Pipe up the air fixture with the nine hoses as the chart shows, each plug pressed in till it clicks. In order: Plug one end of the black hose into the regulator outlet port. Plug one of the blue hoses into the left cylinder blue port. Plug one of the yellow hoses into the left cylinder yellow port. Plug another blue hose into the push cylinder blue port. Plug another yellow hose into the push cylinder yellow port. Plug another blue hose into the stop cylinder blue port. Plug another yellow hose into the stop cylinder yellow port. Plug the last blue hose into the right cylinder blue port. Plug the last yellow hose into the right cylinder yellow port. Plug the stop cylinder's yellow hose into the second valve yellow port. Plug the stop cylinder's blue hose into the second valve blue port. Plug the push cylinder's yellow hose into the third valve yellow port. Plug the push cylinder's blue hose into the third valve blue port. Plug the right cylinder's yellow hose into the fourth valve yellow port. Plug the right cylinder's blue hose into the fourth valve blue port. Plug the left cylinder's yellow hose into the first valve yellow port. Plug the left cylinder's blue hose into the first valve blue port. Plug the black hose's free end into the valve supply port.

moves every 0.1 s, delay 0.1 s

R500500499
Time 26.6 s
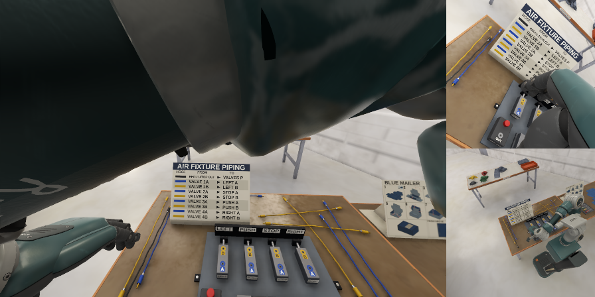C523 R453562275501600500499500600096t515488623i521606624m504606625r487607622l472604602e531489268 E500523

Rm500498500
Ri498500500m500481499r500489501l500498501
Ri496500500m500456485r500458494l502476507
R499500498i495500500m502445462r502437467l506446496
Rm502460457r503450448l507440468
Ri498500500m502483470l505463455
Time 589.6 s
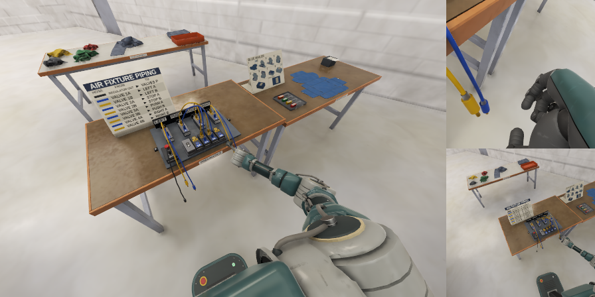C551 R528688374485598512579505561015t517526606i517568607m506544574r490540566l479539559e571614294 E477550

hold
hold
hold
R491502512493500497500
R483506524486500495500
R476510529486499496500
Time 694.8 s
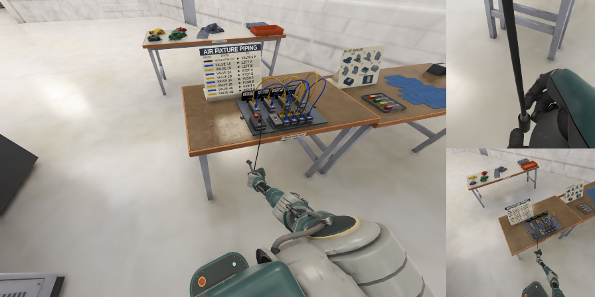C551 R548722380473584548591506542015t517525607i517568607m506544574r490540565l479539559e555626286 E477550

hold
R503498493
R507497483
R511497475
R512497473
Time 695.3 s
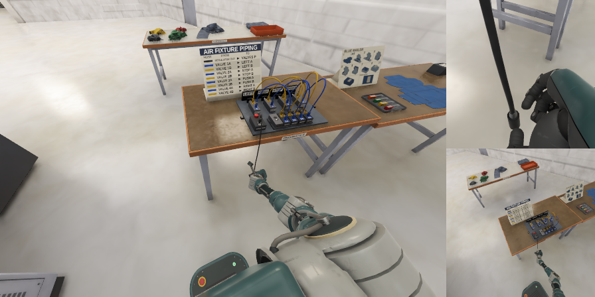C551 R550721375473584547591506542015t517526607i517568607m506544574r491540566l479539559e559627283 E477550

R509497479e522498485
R504498490e512497495
Re503499500
hold
hold
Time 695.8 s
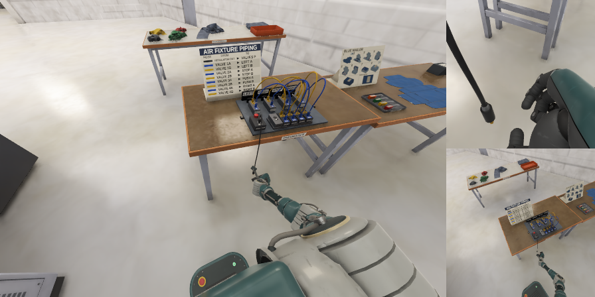C551 R553720369473584548591506542015t517526607i517568607m506544574r491540566l479539559e568626276 E477550

R493500513499499500500
R487502525
R485501526
R490500516
R496498507
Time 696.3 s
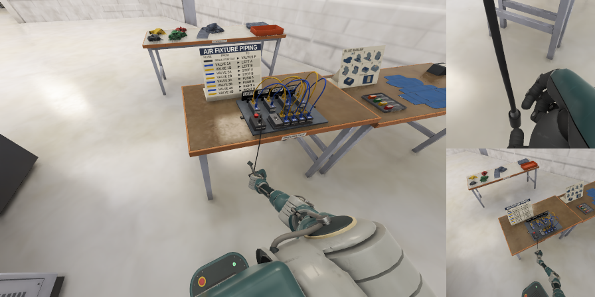C551 R549721378472584546590506543015t517526607i517568607m506544574r491540566l479539559e559626283 E477550

hold
hold
hold
Rt500503499i500498500
Rt501505499i501495500
Rt501505500
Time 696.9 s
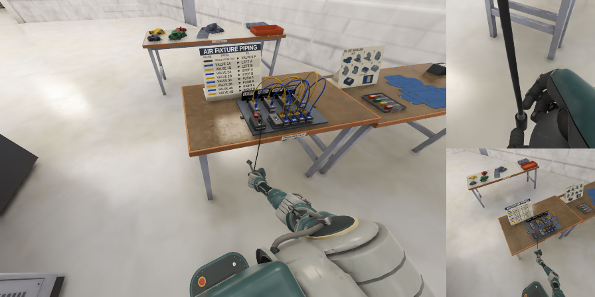C551 R548721379472584546590506543013t517527606i517567607m506544574r491540566l479539559e557626285 E477550

R500500500i500495500
Ri500495500
R499499499t500501500
Rt500502500i501495500
Rt500503500i501495500
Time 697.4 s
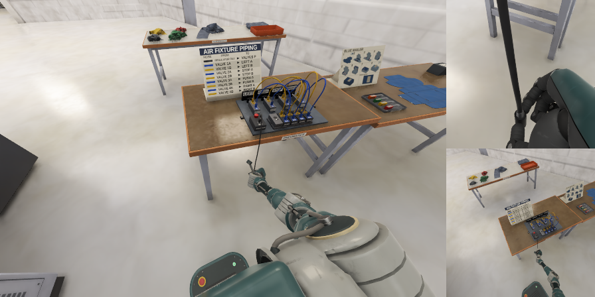C551 R548721379472584546590506543005t518531607i518560608m506544574r491540566l479539559e557626286 E477550

Rt500500499i500499500
Rt501509495i502492495m500500499r500500499l500500499
Rt502519489i503484488m500500497r500500497l500500498
Rt503524485i505479483l500500497
Rm500500497r500500497
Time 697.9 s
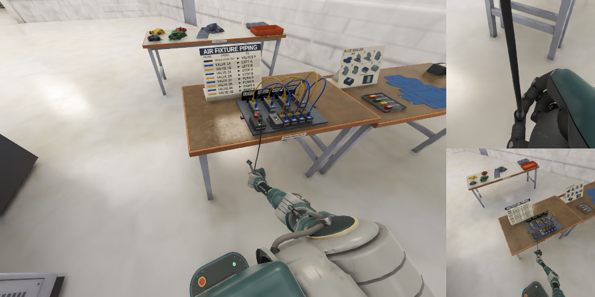C551 R548721379472584546590506543003t518533606i520558608m506544572r491540564l479539558e557626286 E477550

Rt503525484i504476482m500500497r499500497l501501497
Rm500500497
Rm500500497r500500497l501501498
Ri505476481m500500497l500500498
Rm500500497r500501497l500500498
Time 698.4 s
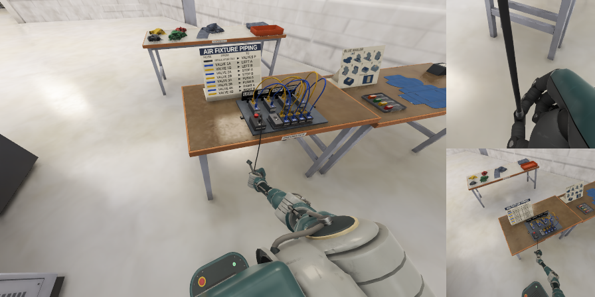C551 R548721379472584546590506543002t518534607i519558609m506544567r490540560l479540554e557626286 E477550

hold
Rm500500497l500501498
hold
Rm500501498r500501499
hold
hold
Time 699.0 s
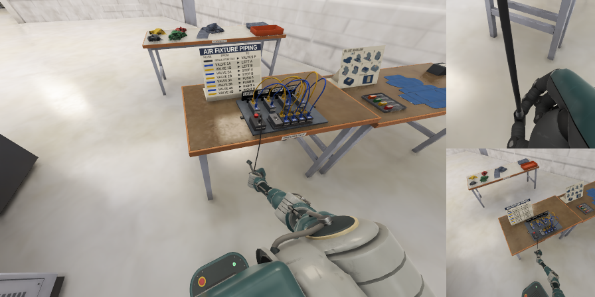C551 R548721379472584546590506543003t518534607i519558609m506545563r490542557l478541551e557626286 E477550

Rr499501499l502497503
hold
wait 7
R501480498
R501462495
R502452493e543489484
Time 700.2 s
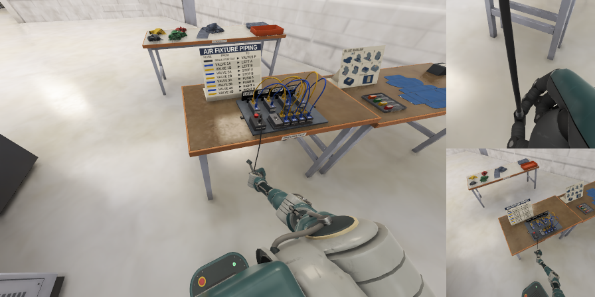C551 R548719379472584547590506543003t518534607i519558609m506545563r490542556l480538554e560626284 E477550

R501449492e541485489
R500447492e538483491
R500446492e534482493
R500446493e530480495
R501446493e528479497
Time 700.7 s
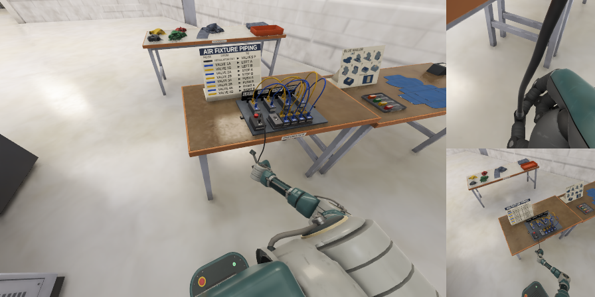C551 R549692375472584546590506542003t518534607i519558609m506545563r490542556l480538554e581618277 E477550

R501446492e526479499
R502446493500501500500e524478501
R505446496500503500500e520478503
R509447499501505500500e517479505
R512448502501507499500e513481507
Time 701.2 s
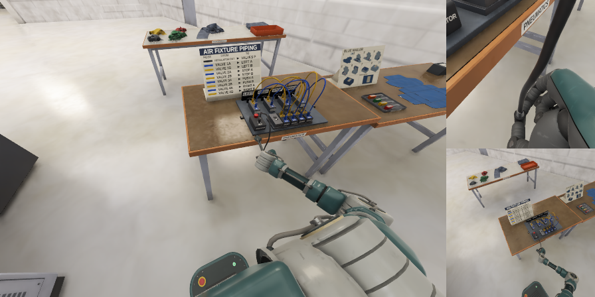C551 R551663372473584547591506540003t518534607i519558609m506545563r490542556l480538554e594607277 E477550

R516449504501509499500e509483509
R518449507502511499500e506485510
R518450508502512499500e504486512
R519454514502512498500e500489516
R520459522502512498500
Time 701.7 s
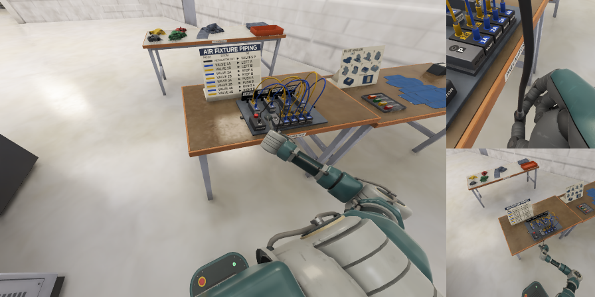C551 R560637375483583553597504524003t518534607i519558609m506545563r490542556l480538554e599599281 E477550

R521468532502511499500
R519478540502510499500
R518485544502509499500
R517488546502508499500
R515496546501507499500
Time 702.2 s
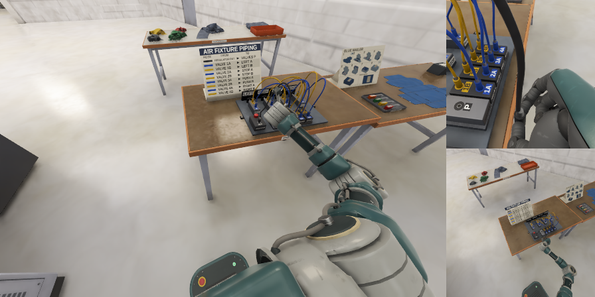C551 R571622394496581558600501505003t518534607i519558609m506545563r490542556l480538554e590598295 E477550

R513506546501506499500
R509517544502504499500e466495529
R505528540e466495526
R502525526501501499500
R500512509
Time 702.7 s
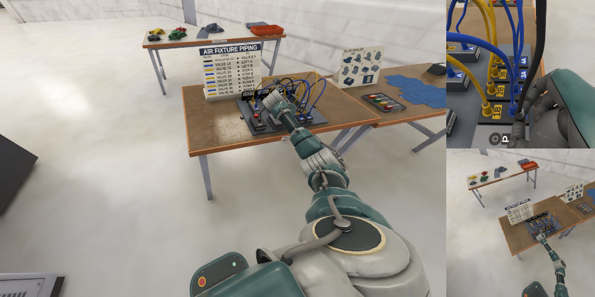C551 R577627419502581559600501496003t518534607i519558609m506545563r490542556l480538554e573596310 E477550

R500501500
hold
hold
hold
hold
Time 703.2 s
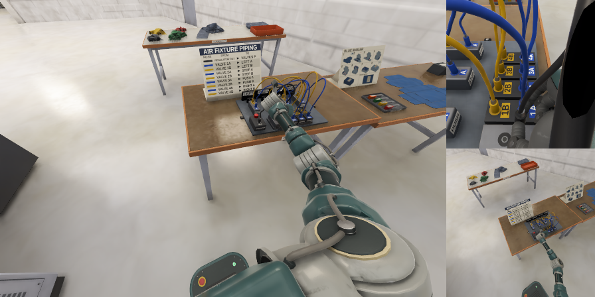C551 R577631422503580559600500496003t518534607i519559609m506545563r490542556l480538554e569596312 E477550

hold
R495505507497500500500
R492512515495500499500
R491512514496500499500
R494508506497500499500
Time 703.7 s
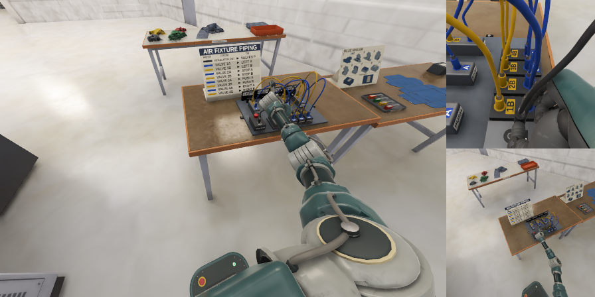C551 R576633426503583556600499496003t518534607i519559609m506545563r490542556l480538554e563594316 E477550

R498504500
R500500498
hold
hold
hold
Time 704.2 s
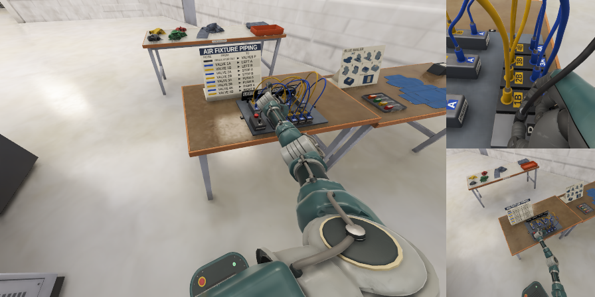C551 R575636427503584554600498496003t518534607i519558609m506545563r490542556l480538554e559592319 E477550

hold
hold
R499498498
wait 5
R499500498497500500500
R499503498491500501500
R499505498489500501500
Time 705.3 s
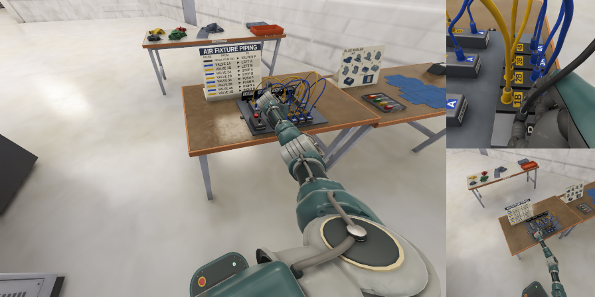C551 R574636427503586552600498496003t518534607i519559609m506545563r490542556l480538554e558592319 E477550

R499505498493500500500
R499506496
R500507496
hold
R499507497
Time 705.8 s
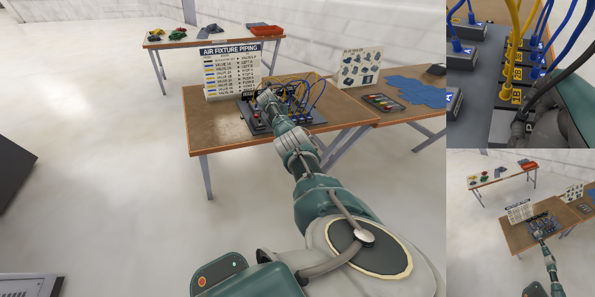C551 R575638428503589545600499496003t518534607i519559608m506545563r490542556l480538554e553587324 E477550

R499507496
hold
R499506497
hold
hold
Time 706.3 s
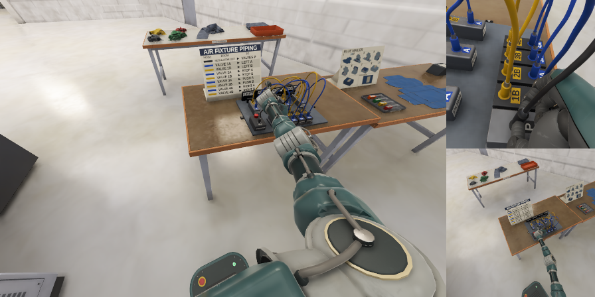C551 R575638428503590544600499496003t518534606i519559608m506545563r490542556l480538554e553587324 E477550

R499506498
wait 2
R499502498
R499498498
R499494498
R499491497
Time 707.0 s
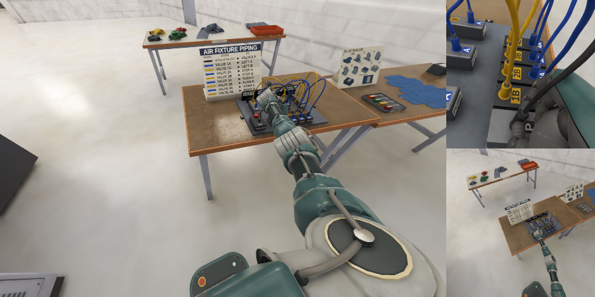C551 R575638427503590544600499496003t518534607i519558608m506545563r490542556l480538554e554587323 E477550

hold
hold
hold
hold
R499498498
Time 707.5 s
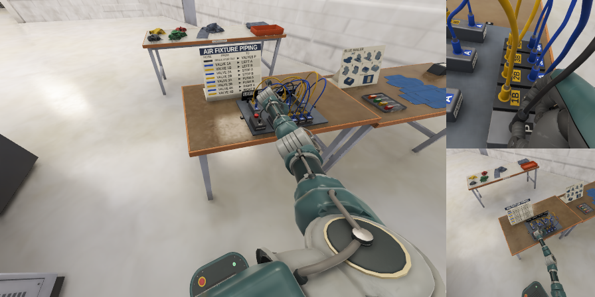C551 R575636427503590544600498496002t518534607i519558609m506545563r490542556l480538554e555588322 E477550

hold
R499498497
hold
R500498497
hold
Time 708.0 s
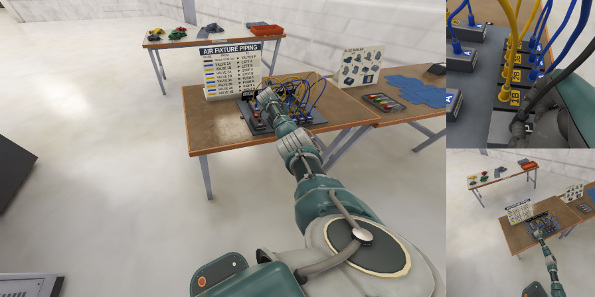C551 R574636427503590544600498496002t517534607i519558609m506545563r490542556l480538554e555588322 E477550

hold
hold
hold
hold
hold
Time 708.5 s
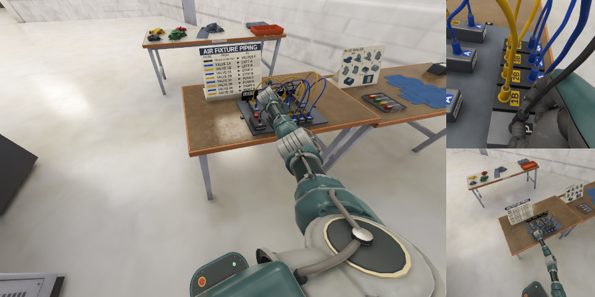C551 R575635427503590544600498496002t517534607i519558609m506545563r490542556l480538554e555588322 E477550

R499499498496500500500
R499500499491500500500
R499499499491500500500
R498498497494500500500e470463515
hold
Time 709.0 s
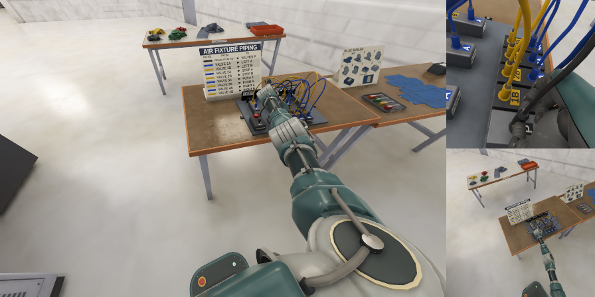C551 R575636427503593535600498497002t517534607i519558609m506545563r490542556l480538554e547579327 E477550

R500497494
hold
hold
hold
hold
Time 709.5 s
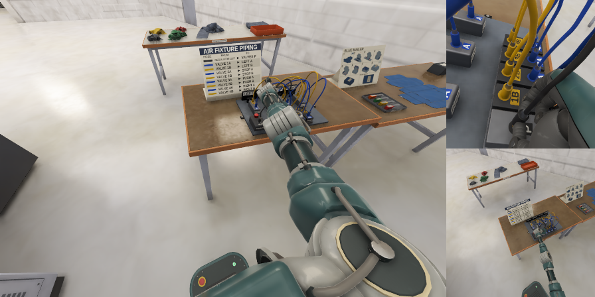C551 R575636427503594533600498497002t516534607i519558609m506545563r490542556l480538554e543573329 E477550

hold
hold
hold
R499498494499500500500
R499498493
